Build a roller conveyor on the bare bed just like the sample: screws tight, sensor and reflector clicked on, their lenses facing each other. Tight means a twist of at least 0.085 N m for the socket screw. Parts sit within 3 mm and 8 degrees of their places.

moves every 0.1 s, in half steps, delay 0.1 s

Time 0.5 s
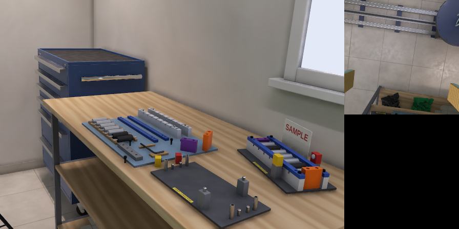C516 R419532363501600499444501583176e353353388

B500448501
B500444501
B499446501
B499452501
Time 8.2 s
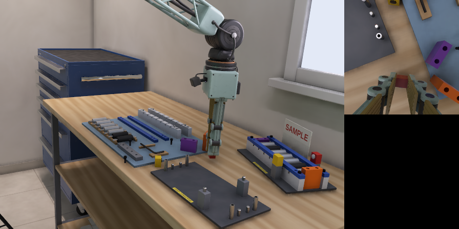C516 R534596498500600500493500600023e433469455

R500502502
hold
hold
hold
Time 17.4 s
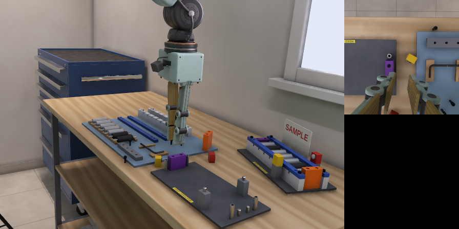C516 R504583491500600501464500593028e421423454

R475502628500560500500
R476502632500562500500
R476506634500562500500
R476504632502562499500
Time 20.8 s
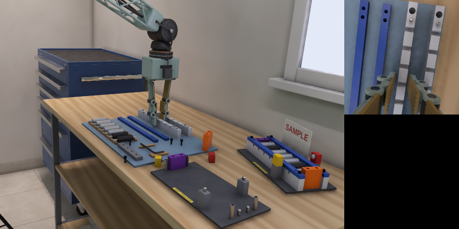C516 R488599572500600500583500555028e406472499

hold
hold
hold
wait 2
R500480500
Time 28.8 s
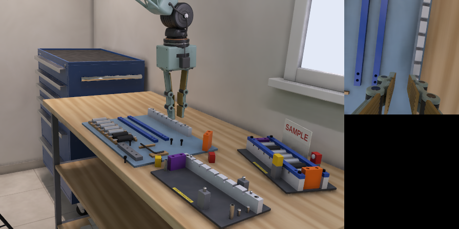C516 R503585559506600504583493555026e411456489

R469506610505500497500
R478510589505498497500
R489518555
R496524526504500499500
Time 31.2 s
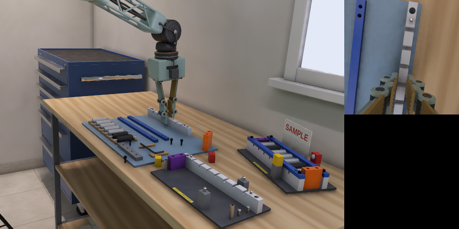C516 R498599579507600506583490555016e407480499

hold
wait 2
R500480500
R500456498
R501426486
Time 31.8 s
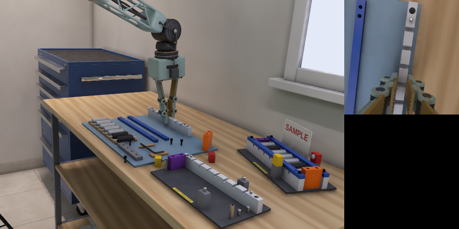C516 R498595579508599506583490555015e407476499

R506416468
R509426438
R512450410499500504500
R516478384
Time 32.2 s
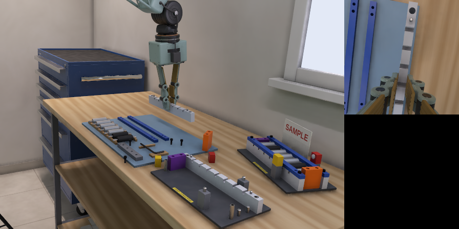C516 R500581567508599507583489555015e408452492

R519492373497500505500
R520500367
R519502365495500505500
R518502367495500505500
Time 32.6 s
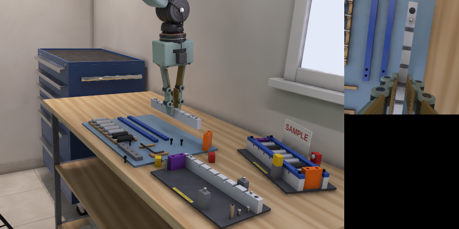C516 R504581540507600507583491555015e413436478

R520500369
R520502367495500505500
R520502367
R520502367
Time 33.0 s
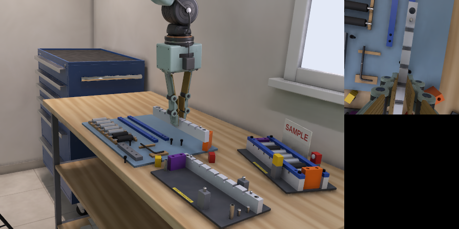C516 R508581512505600506583493556015e419428462

R518504367495502503500
R518500367495502505500
R520502369
R520504369
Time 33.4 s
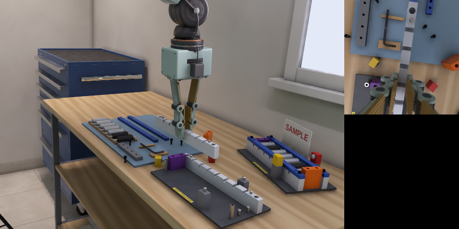C516 R512582484503600504583495555015e424423447

R520502369497500503500
R520500369495500503500
R519504373495500503500
R514512392
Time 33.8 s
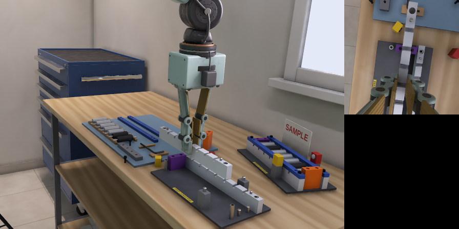C516 R516582456501600503583497555015e428421430

R512522418
R507528454
R503528480
R501516496496500499500
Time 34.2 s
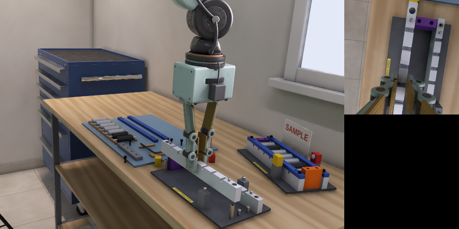C516 R517587444500600503583498555015e431424423

hold
hold
hold
R500506500
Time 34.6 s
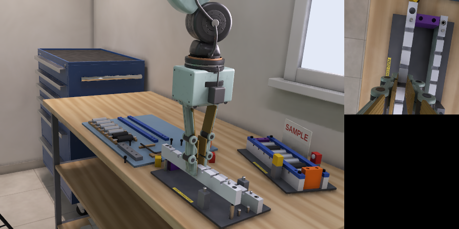C516 R517588444501600502583498555015e431425424

R500510500
R500512500
R500510500
R500508500
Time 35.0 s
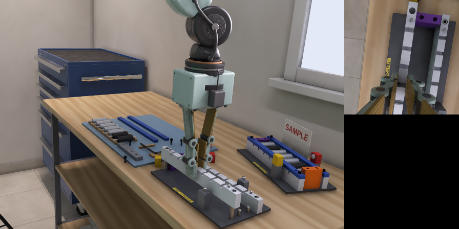C516 R517590444500600502583499555015e432426424

R500508500
hold
hold
R500498500
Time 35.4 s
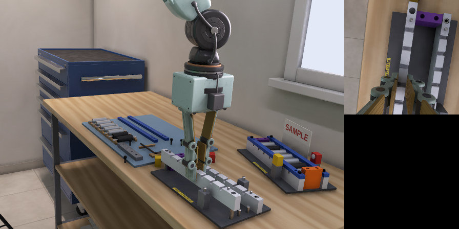C516 R517592444500600502583499555015e432427425

hold
R500500500
R500508500
R500518500
R500524500
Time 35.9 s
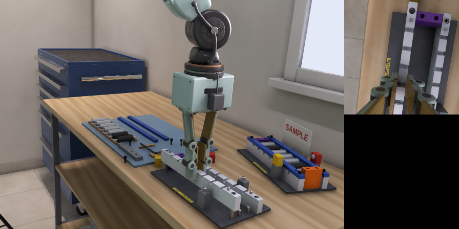C516 R517592444501600502583498555015e432427424

R500524500
R500522500
R500520500
R500510500
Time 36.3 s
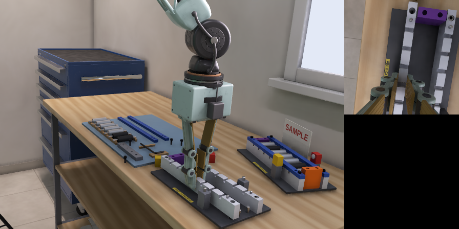C516 R517598444500600502583499555015e434432425

hold
hold
hold
hold
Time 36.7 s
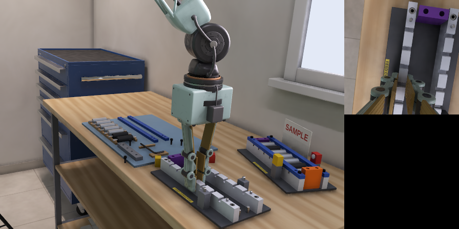C516 R517599444501600502583498555015e434432425

hold
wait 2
R500500500500500500511
hold
hold
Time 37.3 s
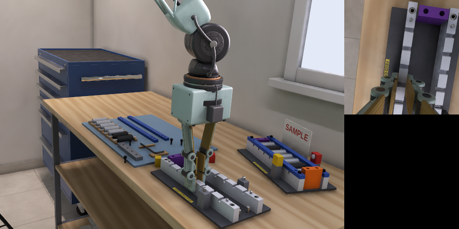C516 R517599444501600502583499555017e434432425

hold
hold
hold
R500480500
R499460504
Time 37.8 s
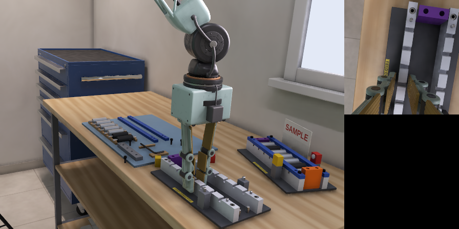C516 R517598444501600502583498555026e434431425

R489442518
R477444536
R458460564
R440480586500500502540
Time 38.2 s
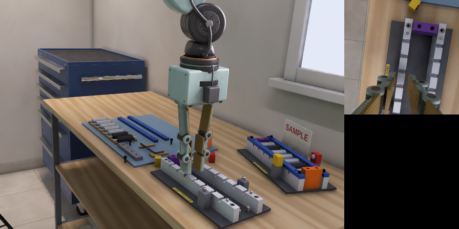C516 R513586452502600502583497555026e428421429

R429500606500500502540
R424502611497500503540
R423500613500500502534
R423502615500500502500
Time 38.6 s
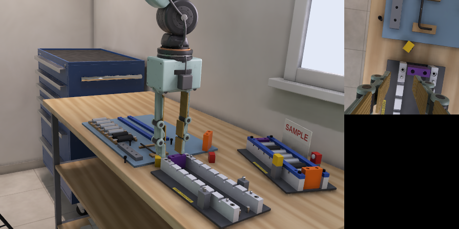C516 R497586475501600501583498555062e421415445

R421502612
R423502615
R423502613
R423502615
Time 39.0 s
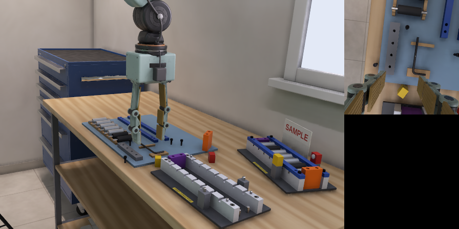C516 R483587496502600500584498555068e414413457

R423502615
R423500613
R423502613
R426504610501500504500
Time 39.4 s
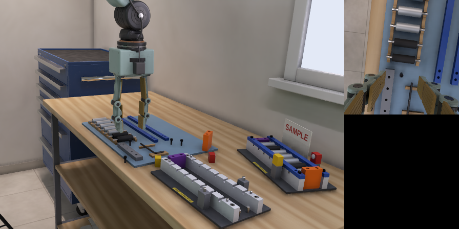C516 R464587523501600500584499555068e401413478

R435506597
R450508578
R468516548502498500500
R485522521
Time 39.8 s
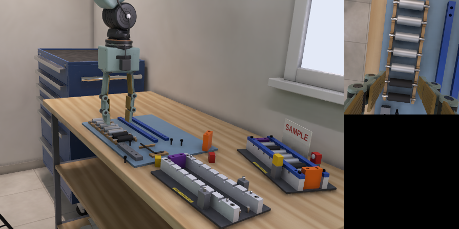C516 R453589540501600499583500555068e394416489

R495518505
hold
hold
R502500500
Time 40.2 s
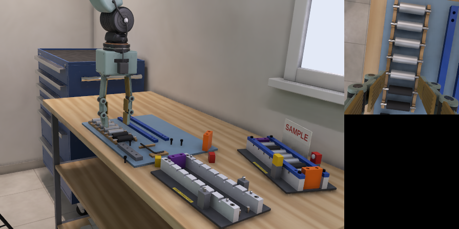C516 R452591540500600500583500555068e394417490

hold
hold
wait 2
R502514500
R501526502
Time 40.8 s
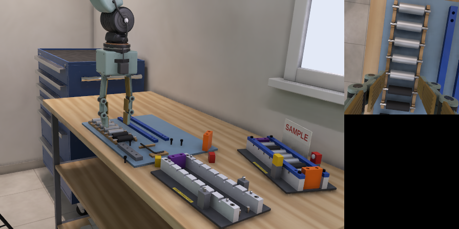C516 R452591540500600500583500555068e395417489

R501532502
R500522500
R499512498500500500500
R500506500
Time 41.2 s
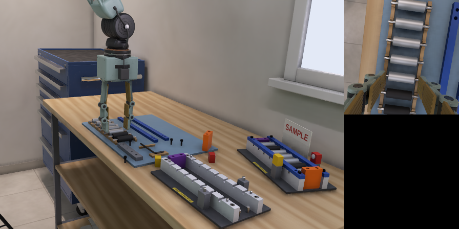C516 R453596541500600500583500555068e396421491

hold
R500500500500500500476
hold
hold
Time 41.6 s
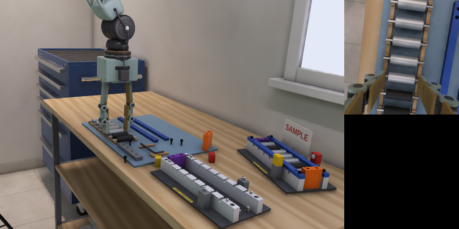C516 R453597540500600500583500555067e396422491

hold
hold
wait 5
R498498500
hold
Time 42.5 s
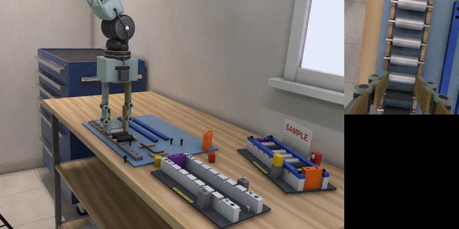C516 R453597540500600500583500555055e396422491

hold
hold
R500482500
R503464497
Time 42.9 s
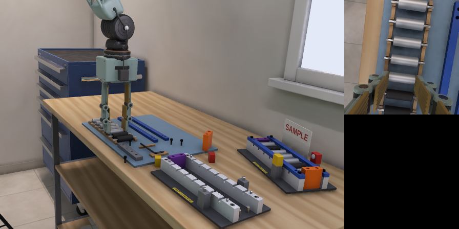C516 R452597540500600500583500555055e396421490

R512456484
R526464469
R548476446
R566484423
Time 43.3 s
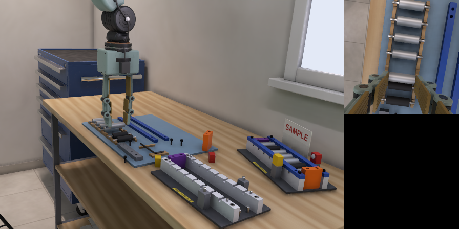C516 R456589536500600500583500556055e397415485

R578490408
R581490403
R582488401
R582490401
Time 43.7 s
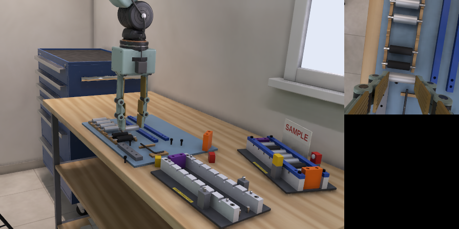C516 R472586517499600501583500556055e408415470

R582490401
R584488401
R584490401
R584488401
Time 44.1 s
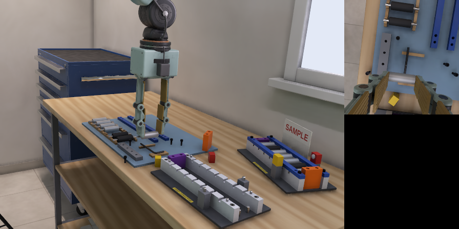C516 R488584499499600501583501556055e415416460

R581490403
R576492407
R564502425
R549516444
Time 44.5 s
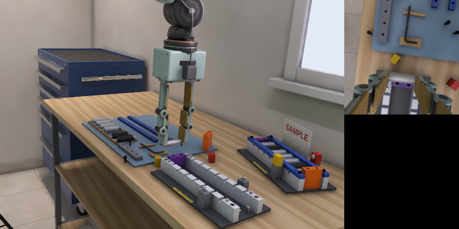C516 R505582478499600501583501556055e423420445

R526526467
R511524488
R502516499
hold
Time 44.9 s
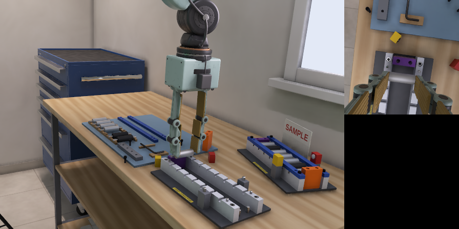C516 R512586470499600501583500555055e427425440

hold
hold
R500508502
R500514500
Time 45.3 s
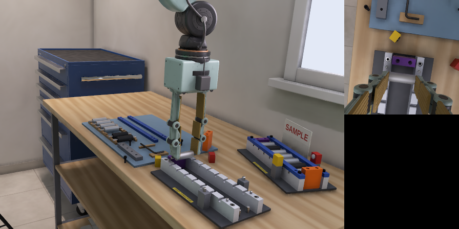C516 R512587470500600500583500555055e427425441

R500518500
R500516500
R500516500
R500514500
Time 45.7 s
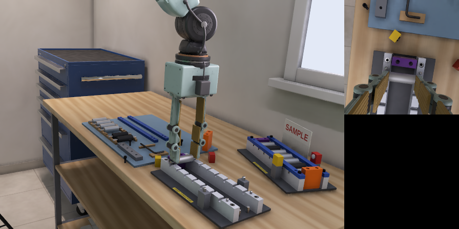C516 R512590470500600500583500555055e428428441

R500508500
hold
hold
R500500500502500500511
